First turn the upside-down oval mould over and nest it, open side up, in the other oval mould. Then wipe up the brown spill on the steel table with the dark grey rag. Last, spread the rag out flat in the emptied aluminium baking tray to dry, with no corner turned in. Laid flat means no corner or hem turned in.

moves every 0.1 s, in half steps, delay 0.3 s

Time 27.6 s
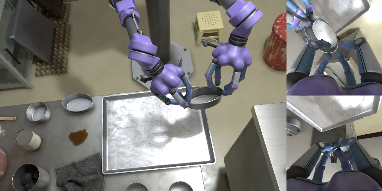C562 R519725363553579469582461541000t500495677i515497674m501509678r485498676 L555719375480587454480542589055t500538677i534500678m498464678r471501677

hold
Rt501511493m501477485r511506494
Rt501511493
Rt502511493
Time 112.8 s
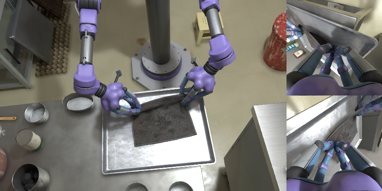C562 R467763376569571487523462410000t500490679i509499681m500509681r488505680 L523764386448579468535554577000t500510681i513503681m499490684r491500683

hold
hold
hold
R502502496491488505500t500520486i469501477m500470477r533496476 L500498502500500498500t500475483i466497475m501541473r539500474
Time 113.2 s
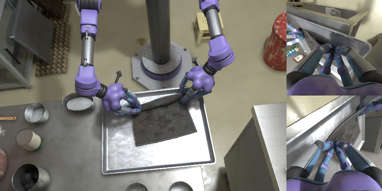C562 R467766377569571489524463410000t500490679i509499681m500509681r488505680 L523767388448581471539552576000t500510681i513503681m499490684r491500683

R505508493483474510500t500503495i488501488m500489488r513496488 L500496504t500493492i486497488m501519487r517500489
R505508494481468512500t500487499i512501496m500513496r490496497 L499496506t500511498i512497499m501490495r489500496
R502508498483470512500t500481501i521501499m500521500r482496499 L499496506t500518499i521497501m501481497r480499497
R500502500488478513500t500480502m500520502r481495501 L500494504500502498500t500519500i520497500m501477498r475498498
R502502502497486512500t500482503r482497502 L502496504t500512500i512499500m501483499r483499499
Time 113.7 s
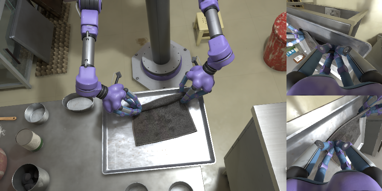C562 R467767377568573491533459415000t500489678i510499680m500509680r487505679 L523766389449581472540552576001t500510680i513503680m499490684r491501683

R502506504503490510500t500484504r485497503 L502494504i503500499m500493499r493500499
R503506506503492510500t500487504r487497503 L502496504t500501500i499500500m500499499
R503508506t500490503i498500499m500499499r491498502 L502496504m500501500
R503510508502498502500t500501501i491500497m500492497r503499500 L502496504502500498500
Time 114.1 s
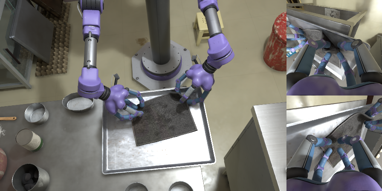C562 R468767376563578495550455426036t500474676i529500679m500529679r473501676 L523765390450582472541551576040t500530679i532500679m500470679r470500679

R503510508t500508498i484500493m500484493r513500496 L502494504r501500500
R503508508t500514495i477500488m500477489r522500491 L502492504
R505502507t500511495 L503494506500502500500
R504498502t500504499i495500498m500495498r506500498 L504492504
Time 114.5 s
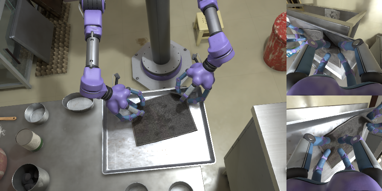C562 R469766377559580498555458428041t500469677i529500679m500530678r467500677 L524764391450582472541551576043t500531679i531500679m500469679r469500679

R504496502t500497503i504501504m501503504r496500504 L504494504
R504496504t500495504i506501505m501506505r493500505 L504494504502500498500
R502496502t500495503i506501504m500507504r493500504 L506490505
R500494500t500497502i505501503m500505503r494500503 L509484505
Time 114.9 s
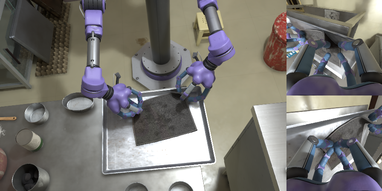C562 R469767378559581499555458428008t500483672i510499669m499510670r486500670 L524763392450582473542550576042t500531679i531500679m500469679r470500679

R498488500t500492503i515500505m500515505r490500505 L513480508
R498480502i514500504m500513504r491500504 L517476510500498502500
R494470501 L523468513500496504500
R488462501500502498500 L530462518497496506500
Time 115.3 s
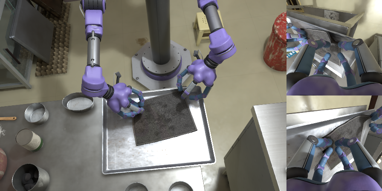C562 R470766379559580499555458428021t500477676i517500675m500518675r478500675 L525760393451583474542549576042t500531679i531500679m500469679r470500679

R478452500500504496500t500499500 L534456520497494508500
R470444501499504492500 L538452522499492512500
R460438501499506490500 L540448523498490514500
R451436503499508488500 L542448523496488514500
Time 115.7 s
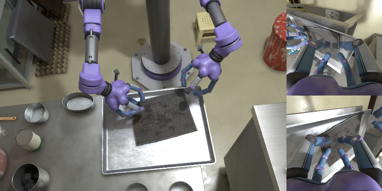C562 R468760379559580498554458427040t500470679i530500679m500530679r470500679 L530753396450582471539551576042t500531679i531500679m500469679r470500679

R441436501500510484500 L541448525496488516500
R435440503500510482500 L542450523496488516500
R435444503498510484500 L538456520496488516500
R441452503498508486500 L534462518496488516500
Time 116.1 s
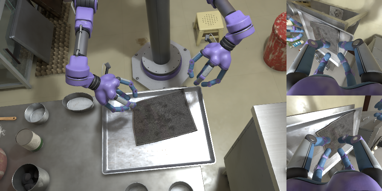C562 R460747379564576494548454425041t500469679i531500679m500530679r469500679 L539742401445576466529556578042t500531679i531500679m500469679r470500679

R449460502499508488500 L528470517496490514500
R458470501499506490500 L523476513497492512500
R468478500499504492500 L515484508
R480486500499504494500 L509488505498498504500
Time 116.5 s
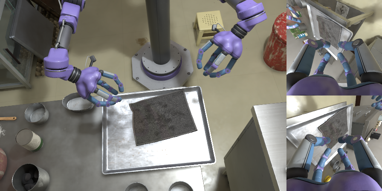C562 R447734379572569488537448423041t500469679i531500679m500530679r469500679 L547732405441569458515560578042t500531679i531500679m500469679r470500679

R490494499
hold
R500500500
L500500500
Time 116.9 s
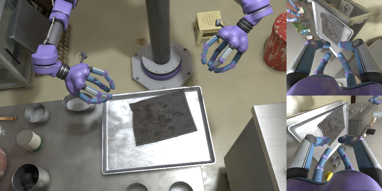C562 R440729379575564485530446422041t500469679i531500679m500530679r469500679 L550728407439565454508563577042t500531679i531500679m500469679r470500679

R502502500
R510504497
R525506493500502500500
R546514487502508502500
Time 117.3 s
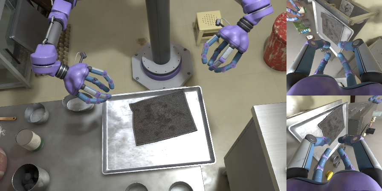C562 R440729379575564484530446422041t500469679i531500679m500530679r469500679 L550728407439564454508563577042t500531679i531500679m500469679r470500679

R569522482502510502500
R587526476500512502500
R598528473500516502500
R604530474500516502500
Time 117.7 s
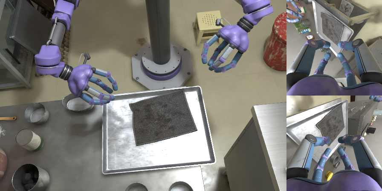C562 R445731378575564483528446421041t500469679i531500679m500530679r469500679 L550728407439564454508563577042t500531679i531500679m500469679r470500679

R604530472500516502500
R604530472500516502500
R604530471500516502500
R604532473502516504500
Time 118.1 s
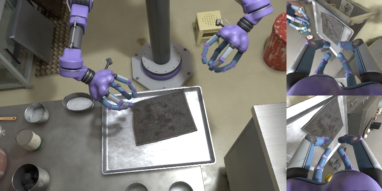C562 R465737372572565476521447418041t500469679i531500679m500530679r469500679 L550728407439564454508563577042t500531679i531500679m500469679r470500679

R602530471502516504500
R602532471500518502500
R600532473500518502500
R589538476500516504500
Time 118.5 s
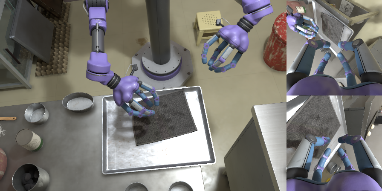C562 R487743366568567469513448416041t500469679i531500679m500530679r469500679 L550728407439564454508563577042t500531679i531500679m500469679r470500679

R577540477500514504500
R559550478500512502500
R542552481500510502500
R523546489
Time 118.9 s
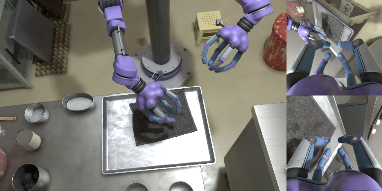C562 R508750360563568462504449414041t500469679i531500679m500531679r469500679 L550728407439564454508563577042t500531679i531500679m500469679r470500679

R509536495500504502500
R502530498
R500522498
R499512492500504498500
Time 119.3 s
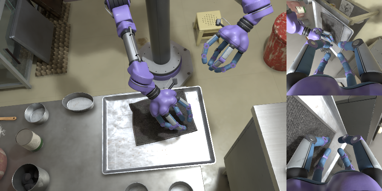C562 R518760356560569459499449414041t500469679i531500679m500531679r469500679 L550728407439564454508563577042t500531679i531500679m500469679r470500679

R498506486498508498500
R500502478496512498500
R503500476496514496500
R501502476498514496500r499499500
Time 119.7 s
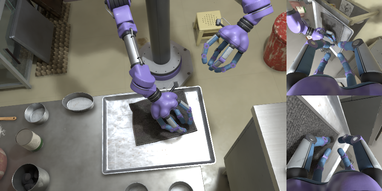C562 R518765355559569458498449414041t500469679i531500679m500531679r469500679 L550728407439564454508563577042t500531679i531500679m500469679r470500679

R500500478498514498500
R502494484
R501488492498504500500
R496472500498500498500
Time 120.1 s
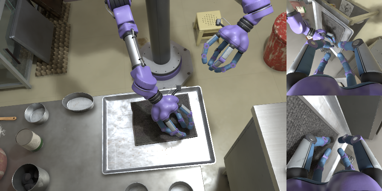C562 R518765350557566451488448416041t500470679i531500679m500531679r470500679 L550728407439564454508563577042t500531679i531500679m500469679r470500679

R489458509
R476444519498496498500
R465436528496494498500
R456430535496494496500
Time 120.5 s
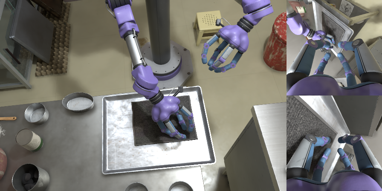C562 R518762348555565448485447417041t500469679i531500679m500530679r469500679 L550728407439564454508563577042t500531679i531500679m500469679r470500679

R451426539496492496500
R445428542496492496500
R440430546496492496500
R434434551497490494500
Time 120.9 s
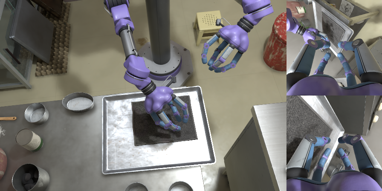C562 R511749353558563448486445417041t500469679i531500679m500531679r469500679 L550728407439564454508563577042t500531679i531500679m500469679r470500679

R428438552497490494500
R430444550498492496500
R437450545498492496500
R452462535
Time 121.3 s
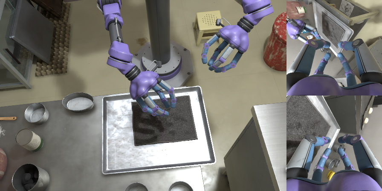C562 R499733363562560450489443418041t500469679i531500679m500530679r469500679 L550728407439564454508563577042t500531679i531500679m500469679r470500679

R467476522500496498500
R485486510500496498500
R494496503
hold
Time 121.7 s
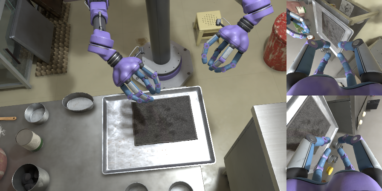C562 R485723373566558451491442419041t500469679i531500679m500530679r469500679 L550728407439564454508563577042t500531679i531500679m500469679r470500679

hold
hold
hold
hold
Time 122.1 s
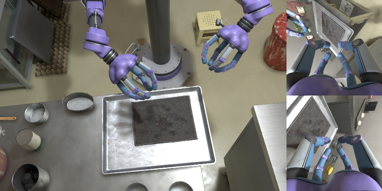C562 R483721375567557453492442419041t500469679i531500679m500531679r469500679 L550728407439564454508563577042t500531679i531500679m500469679r470500679

hold
hold
hold
hold
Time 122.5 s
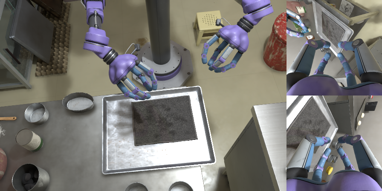C562 R483721375567557453492442419041t500469679i531500679m500531679r469500679 L550728407439564454508563577042t500531679i531500679m500469679r470500679

hold
hold
hold
hold
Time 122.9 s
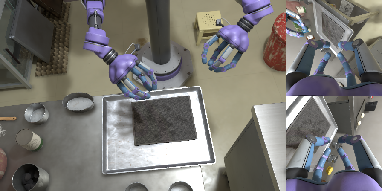C562 R483721375567557453492442419041t500469679i531500679m500531679r469500679 L550728407439564454508563577042t500531679i531500679m500469679r470500679

done
